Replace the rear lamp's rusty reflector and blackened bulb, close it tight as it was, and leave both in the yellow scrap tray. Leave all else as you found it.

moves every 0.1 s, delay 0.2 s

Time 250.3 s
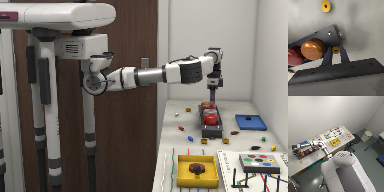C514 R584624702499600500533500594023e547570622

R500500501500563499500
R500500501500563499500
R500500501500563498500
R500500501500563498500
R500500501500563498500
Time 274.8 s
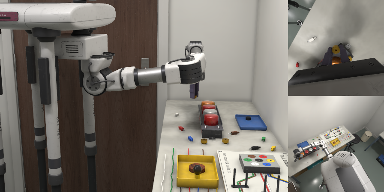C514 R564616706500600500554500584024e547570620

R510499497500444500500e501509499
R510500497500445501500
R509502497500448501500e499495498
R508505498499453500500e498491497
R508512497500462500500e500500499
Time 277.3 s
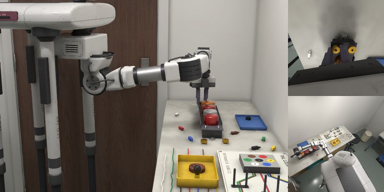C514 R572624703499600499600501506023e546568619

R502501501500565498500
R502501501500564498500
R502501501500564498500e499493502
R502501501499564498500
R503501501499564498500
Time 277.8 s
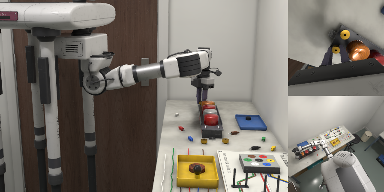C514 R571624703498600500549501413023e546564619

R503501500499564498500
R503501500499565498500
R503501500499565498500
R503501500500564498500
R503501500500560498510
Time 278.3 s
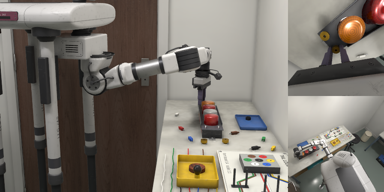C514 R571624704499600500443500418023e545559619

R503501500500540499507
R502501500500517499500
R501501500500504499500
hold
R500499500
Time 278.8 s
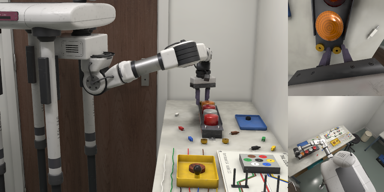C514 R572625704499600500404500473031e543554620

hold
hold
hold
R500500500500476501500
R500500500500451501500
R500500500500438501500
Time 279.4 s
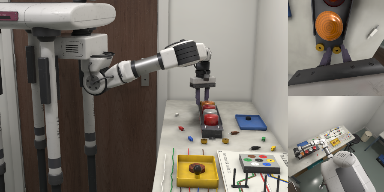C514 R572624704500600500404500471030e543554620

R499500500500437500500
R499500500500437500500
R500501500499437501500e503514498
R500500500499437501500
R500500500500437501500
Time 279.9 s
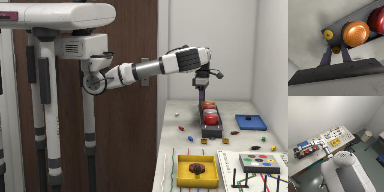C514 R572624704500600500481500402030e545559619

R499500500500437501500
R500501500500437501500
R500500500500436501500
R500500500500437501500
R499500500500437501500
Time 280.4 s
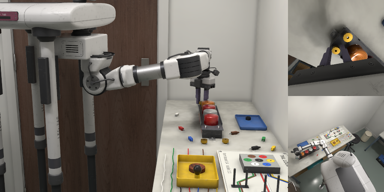C514 R572624704499600500580500440030e546565619

R500500500500437501500
R500500501500437501500e502511501
R500500500500437501500
R500500500500437501500
R500500500500437501500
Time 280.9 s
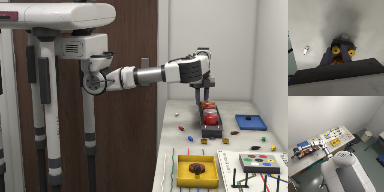C514 R572624704500600499589501545030e547569619

R499500500500437501500
R500500500500437501500
R500499500500437501500
R500499500500437501500
R499500501500437501500
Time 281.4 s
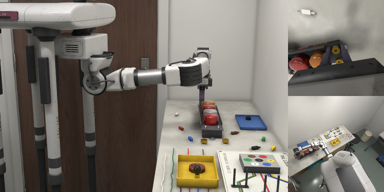C514 R572624704500600500498500600030e547572619

R500500500500441501470e501509501
R500500500500462500500
R500500500500489500500
R500500500500522500500
R499500501500548499500
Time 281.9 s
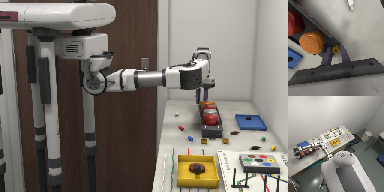C514 R572624703500600500421500562024e547575619

R499500500500561499500
R499500501500563499500
R499500501500563499500
R499500501500563499500
R499500501500563499500
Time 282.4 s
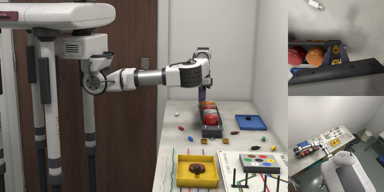C514 R572624703500600500497500600023e547573619

R499500501500563499500
R500500501500563499500
R500500501500564499500
R500500501500564498500
R500500501500563498500
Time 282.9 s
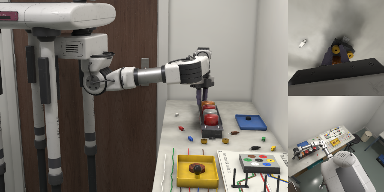C514 R572624703499600499588501547023e547570619

R500500501500563498500
R500500501500563498500
R500500501500563498500
R500500501500563498500
R501500501500564498500
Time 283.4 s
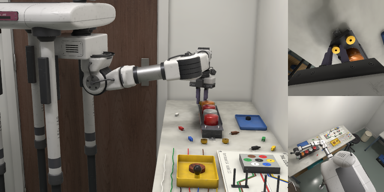C514 R572624703499600500581501441023e546566619

R501500501500564498500
R501500501500563498500
R501500501499563499500
R501500501499564499500
R501500500500564499500
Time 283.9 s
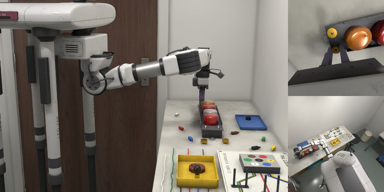C514 R571624704499600500483500402023e545561619

R501499500500563498500e497489502
R501499500500559499510
R501499500500539499507
R501499500500516499500
R501499500500503499500
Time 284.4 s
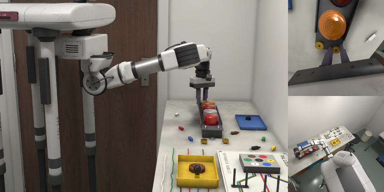C514 R571624704499600500405499468023e544555620

hold
hold
hold
hold
R500500500
hold
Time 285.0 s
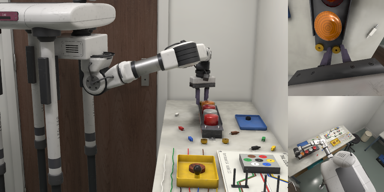C514 R572624704499600500403500474029e543554620

hold
R500500500500475500500
R500500500499450501500
R500501500499438501500
R499501500500438501500
R499500500500437501500
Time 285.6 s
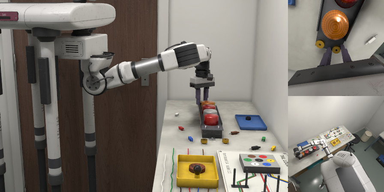C514 R572624704500600500417500444030e544556620

R500500500500437501500
R500500501500437501500
R500501500500437501500
R500500500500437501500
R500500500500437501500
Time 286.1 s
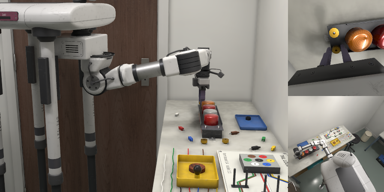C514 R572624704499600500513500401030e545562619

R500500500500437500500
R500500500500437500500e502512499
R500501500500437501500
R500500500500437501500
R500500500499437501500
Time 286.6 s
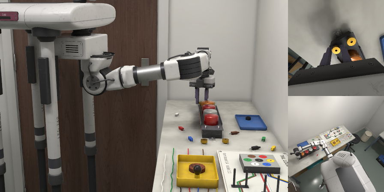C514 R572624704500600500591500458030e546567619

R500500500499437501500
R500500500500437501500
R500500500500437501500
R500500500500437501500
R500501500500437501500
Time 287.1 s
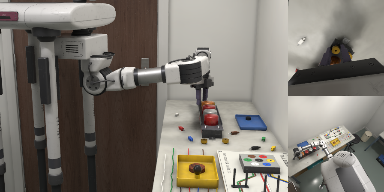C514 R572624704500600499570500571030e547570619

R500501500500437501500
R500500500500437501500e501508501
R499499501500437501500
R500500500500441501470
R500500500499462500500
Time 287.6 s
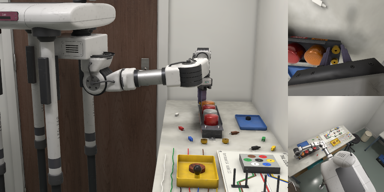C514 R572624704500600500467500594030e547573619

R500500500499489500500
R500500500500522500500
R499500500500548499500
R499500500500561499500
R499500501500563499500
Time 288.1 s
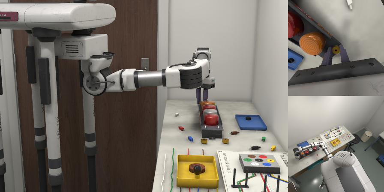C514 R572624703500600500430500571023e547574619

R499500501500563499500
R499500501500563499500e500497501
R499500501500563499500
R499500501500563499500
R500500501500563499500
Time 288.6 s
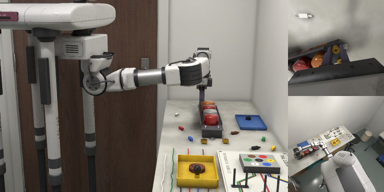C514 R572624703500600500531501595023e547572619

R500500501500564499500
R500500501500564498500
R500500501500563498500
R500500501500563498500
R500500501501563498500
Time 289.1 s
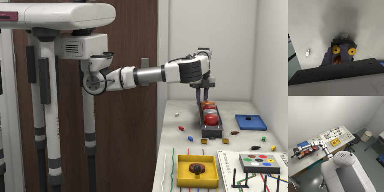C514 R572624703499600499599501513023e547569619

R500500501500563498500
R500500501500563498500
R500500501500563498500e499494501
R501500501500563498500
R501500501500563498500
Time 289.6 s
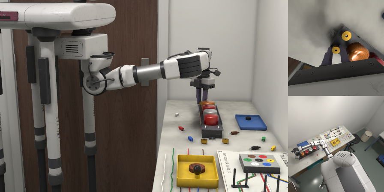C514 R571624703499600500556501417023e546564619

R501500501500563499500
R501499501500563499500
R501499500500564499500
R501499500500564499500
R501499500499559499510
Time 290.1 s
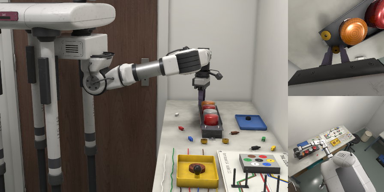C514 R571624704499600500450500413023e545560619

R501499500499538499507
R501499500500516499500
hold
R500500500
hold
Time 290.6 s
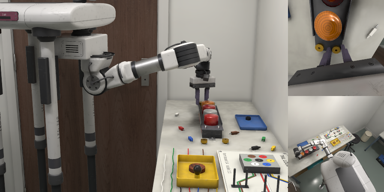C514 R572624704500600500403500475033e544555620

hold
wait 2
R500500500500475500500
R500500500499451500500
R500501500499438501500
R500501500499437501500
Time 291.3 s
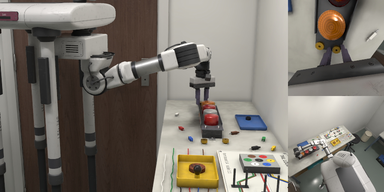C514 R572624704500600500411500454030e544555620

R500501500500437501500
R499500500500437501500
R499500500500437501500
R500500500500437501500
R500500500500437501500e503514500
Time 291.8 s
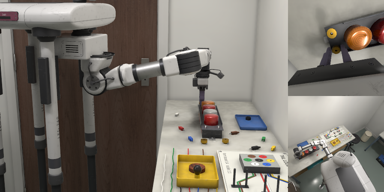C514 R572624704500600500501500400030e545561619

R500500500499437501500
R500500500500437501500
R500500500500437501500
R500500500500437501500
R500500500500437501500
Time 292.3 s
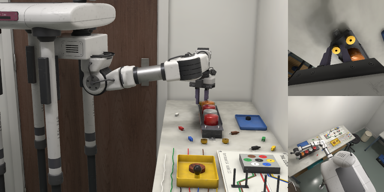C514 R572624704500600499590500457030e546567619

R500501500500437501500
R500500500500437501500
R500500500500437501500
R500500500500437501500
R500500500500437501500
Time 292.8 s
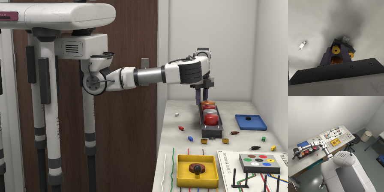C514 R572624704500600500578500563030e547570619

R500500500500437501500
R500500500500437501500e501508501
R500500500500437501500
R500500501500437501500
R500500500500441500470
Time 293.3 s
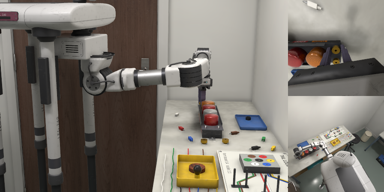C514 R572624704500600500478500598030e547573618

R500500500500462500500
R500500500500489500500
R500500500500522500500
R500501500500548499500
R500500500500561499500
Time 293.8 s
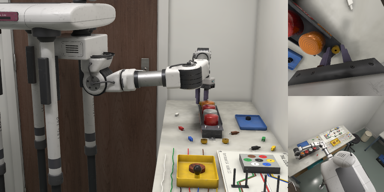C514 R572624704500600500425500566030e547575618

R499500500500563499500
R499500501500563499500e500498501
R499500501500563499500
R499500501500563499500
R499500501501563499500
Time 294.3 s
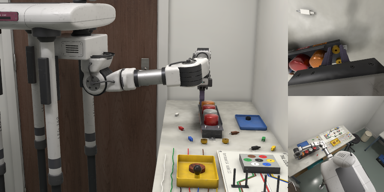C514 R572624703500600500522500598023e547572618

R499500501501563499500
R499500501501563499500
R500500501500563499500
R500500501500563498500
R500500501500563498500
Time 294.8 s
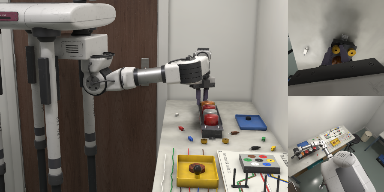C514 R572624703499600499597501523023e547570619

R500500501500563498500
R500500501500563498500
R500500501500563498500
R501500501500563498500
R501500501500563498500e499493501
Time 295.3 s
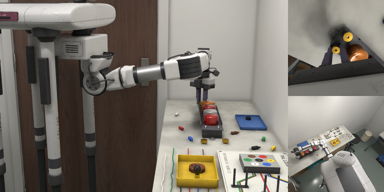C514 R571624703499600500564500423023e546566619

R501500501500563498500
R501500501500563499500
R501500501500563499500
R501500500500563499500
R501500500500563499500
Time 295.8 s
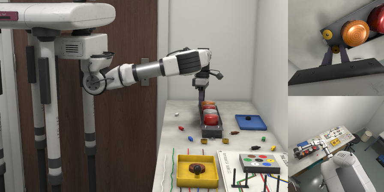C514 R571625704499600500459500409023e545561619

R501500500500559498510
R501500500500539499507
R501500500500516499500
hold
hold
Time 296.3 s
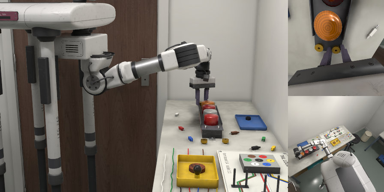C514 R572625704499600500403499475033e544556620

R500500500500500500500
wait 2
R500500500500475500500
R500500500500450501500
R500500500499438501500
R500500500499437500500
